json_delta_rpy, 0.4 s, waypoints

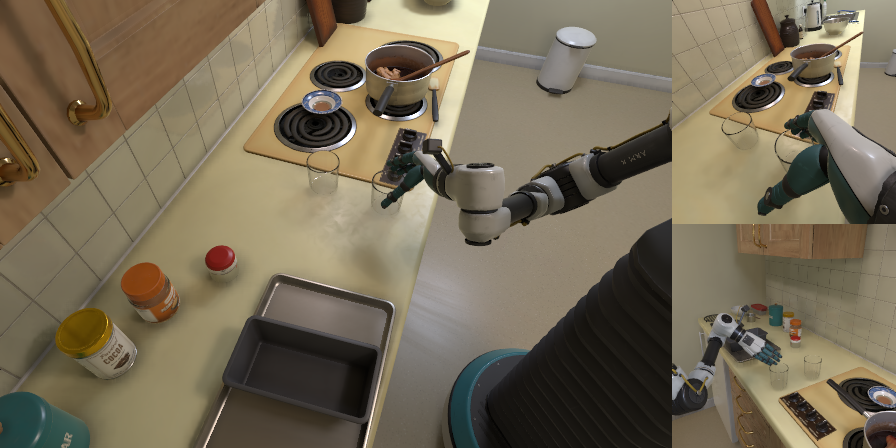R 375 -501 143, 57 -43 -70, -61 -79 -1, 96, tips 15 -12 123, 21 106 124, 4 106 125, -13 107 122, -28 102 103. Camera 737 -9 752, -27 -56 -78, -90 43 0

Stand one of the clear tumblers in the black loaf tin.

{"arm": {"position": {"x": -48.7, "y": -31.2, "z": -5.2}, "rotation": {"roll": -3.8, "pitch": 1.1, "yaw": -0.7}, "thumb": {"thumb_x": 0.1, "thumb_y": 0.5, "thumb_z": 0.2}, "index": {"index_x": -0.1, "index_y": 0.0, "index_z": 0.2}, "middle": {"middle_x": 0.0, "middle_y": 0.4, "middle_z": 0.4}, "ring": {"ring_x": 0.1, "ring_y": -0.6, "ring_z": 0.2}, "little": {"little_x": -1.0, "little_y": 2.4, "little_z": -1.0}}}
